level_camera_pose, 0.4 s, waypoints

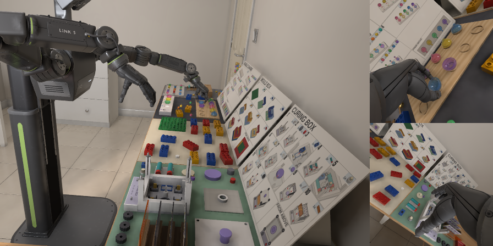R -131 270 849, 0 100 0, 100 0 -2, 81, tips 13 -10 103, 18 89 104, 3 90 105, -11 90 102, -24 88 86. L 137 487 1623, 0 100 0, -94 0 34, 18, tips 13 -17 104, 13 -60 105, 5 -37 54, -8 -34 49, -18 -34 44. Base. Camera 515, 3 36 93, 100 -8 0
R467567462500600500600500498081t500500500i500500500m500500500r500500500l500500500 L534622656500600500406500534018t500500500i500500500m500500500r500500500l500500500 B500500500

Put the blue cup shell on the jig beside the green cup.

L529609653500600499406501534005t500491498i501508498r500500499l500500499
